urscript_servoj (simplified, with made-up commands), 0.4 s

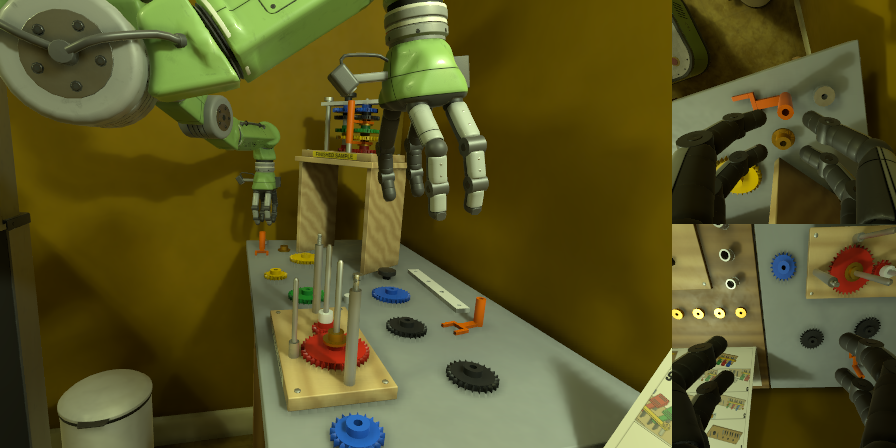R joints 0 -35 84 77 68 -157 -22, 448 -198 290, 17 0 -99, 0 100 0, 100, tips 18 -58 146, 18 58 146, -18 58 146, -18 -58 146. L joints 60 20 35 35 37 -110 -134, 348 648 98, 3 -2 -100, 33 94 -1, 31, tips 18 24 146, 18 -24 147, -18 -23 147, -18 24 147. Torso joints 822. Base. Camera 250 -573 335, 25 95 -20, 97 -25 5
right: servoj([0.0039, -0.6067, 1.4688, 1.3354, 1.1795, -2.7334, -0.3925])
right: rq_move(53)
right: set_thumb([0.018, -0.058, 0.146])
right: set_index([0.018, 0.058, 0.146])
right: set_middle([-0.018, 0.058, 0.146])
right: set_ring([-0.018, -0.058, 0.146])
left: servoj([1.0523, 0.3512, 0.6190, 0.6041, 0.6529, -1.9131, -2.3462])
left: rq_move(192)
left: set_thumb([0.018, 0.024, 0.146])
left: set_index([0.018, -0.024, 0.147])
left: set_middle([-0.018, -0.023, 0.147])
left: set_ring([-0.018, 0.024, 0.147])
set_torso([0.822])
set_base([0.000, 0.000, 0.0000])

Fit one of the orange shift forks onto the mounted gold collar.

right: servoj([0.0049, -0.6084, 1.4691, 1.3372, 1.1801, -2.7336, -0.3931])
right: set_index([0.018, 0.058, 0.147])
right: set_middle([-0.018, 0.058, 0.147])
right: set_ring([-0.018, -0.057, 0.147])
left: servoj([1.0386, 0.4279, 0.4789, 0.5573, 0.5795, -1.7589, -2.4106])
left: set_thumb([0.018, 0.023, 0.146])
left: set_middle([-0.018, -0.023, 0.146])
left: set_ring([-0.018, 0.023, 0.147])
set_base([0.000, 0.000, -0.0002])
